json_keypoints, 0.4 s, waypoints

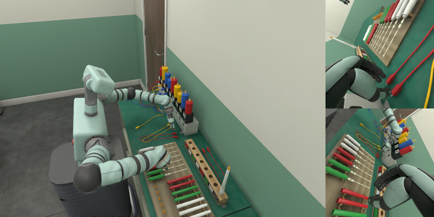R 380 -333 239, 18 -9 -98, 43 90 0, 21, tips 13 22 104, 20 56 105, 6 56 105. L 574 95 60, 21 -13 -97, 14 99 -10, 21, tips 13 -23 104, 19 -56 106, 5 -56 105. Base. Camera 158 -941 1076, 25 76 -60, 95 -31 0
{"right": {"points": [359.0, -322.5, 356.5, 371.3, -351.5, 238.9, 388.9, -314.4, 238.8], "thumb": [13.2, 22.4, 104.0], "index": [19.7, 56.4, 105.1], "middle": [5.8, 55.8, 104.9]}, "left": {"points": [549.7, 110.9, 176.0, 577.1, 115.4, 57.5, 571.5, 75.4, 61.7], "thumb": [12.8, -22.6, 104.3], "index": [19.4, -55.6, 105.6], "middle": [5.1, -56.0, 105.1]}, "base": [0.0, 0.0, 0.000]}

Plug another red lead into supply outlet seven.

{"right": {"points": [358.6, -322.5, 356.6, 371.0, -351.6, 239.0, 388.5, -314.4, 238.9], "thumb": [13.4, 22.0, 104.0], "index": [19.9, 56.9, 105.3], "middle": [5.8, 55.7, 105.0]}, "left": {"points": [558.4, 102.8, 128.1, 586.1, 109.0, 9.7, 580.4, 68.9, 13.2], "thumb": [12.6, -22.4, 104.3], "index": [19.4, -55.7, 105.6], "middle": [5.0, -55.4, 104.4]}}
